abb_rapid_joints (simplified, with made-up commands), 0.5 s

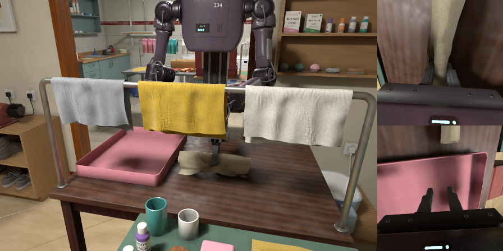R joints -3 14 -15 109 -40 -80 -32, 456 -139 142, 34 0 -94, 94 0 34, 29. L joints 11 8 -29 79 -6 -67 -54, 533 95 51, 35 0 -94, -94 1 -35, 22. Torso joints 890. Base. Camera 1380 200 510, -91 -22 -35, -24 97 0
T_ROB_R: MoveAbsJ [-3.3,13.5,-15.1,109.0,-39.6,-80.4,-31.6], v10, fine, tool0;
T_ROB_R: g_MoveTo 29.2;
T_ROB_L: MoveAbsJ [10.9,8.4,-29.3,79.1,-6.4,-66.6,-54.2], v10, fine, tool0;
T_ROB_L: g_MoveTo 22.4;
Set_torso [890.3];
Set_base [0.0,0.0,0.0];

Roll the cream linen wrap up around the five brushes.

T_ROB_R: MoveAbsJ [-3.2,13.5,-15.1,108.9,-39.6,-80.4,-31.6], v10, fine, tool0;
T_ROB_L: MoveAbsJ [17.9,5.8,-29.6,67.4,-6.3,-61.0,-54.6], v100, fine, tool0;
T_ROB_L: g_MoveTo 16.8;
Set_base [0.1,0.0,0.0];
